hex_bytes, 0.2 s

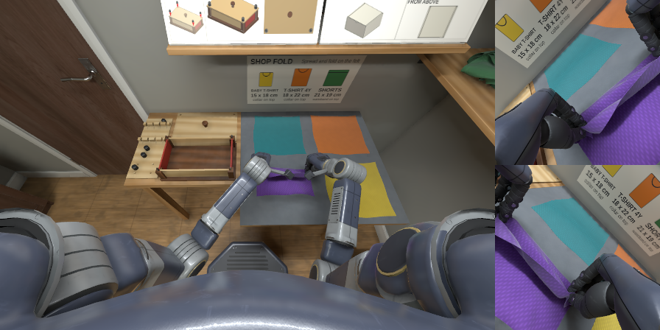R 260 673 353, 0 100 0, -20 0 98, 0, tips 15 40 124, 22 51 126, 4 46 125, -13 46 122, -28 49 109. L 68 677 359, 0 100 0, -22 0 -98, 0, tips 14 -41 125, 22 -52 126, 5 -51 126, -13 -47 122, -28 -49 109. Base. Head 0 60. Camera 724, 0 87 50, 100 0 0

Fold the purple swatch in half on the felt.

81D78C876800800800FFF800800800800800800800800800800800800800800800819877867800800800FFF800800800800800800800800800800800800800800800800800800800800
